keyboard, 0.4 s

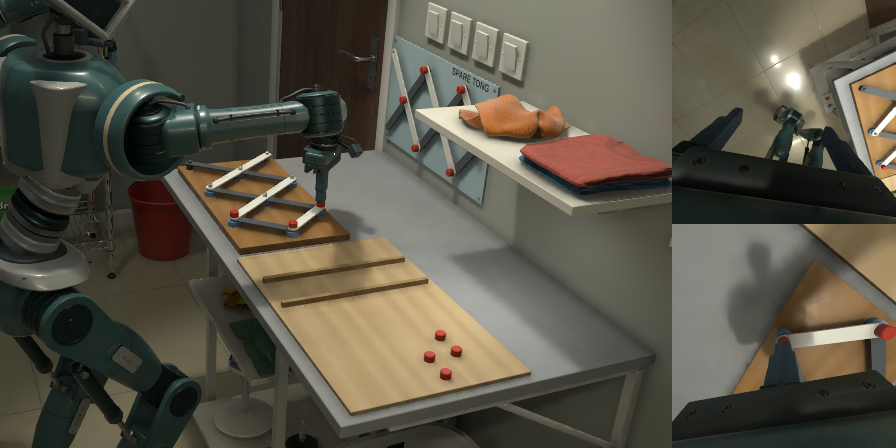R 20 798 1880, 1 100 0, -35 0 -94, 0. L -563 610 2117, 0 100 0, 96 0 -27, 110. Base. Camera 862, 3 42 91, 100 -7 0

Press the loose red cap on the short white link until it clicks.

R> r11
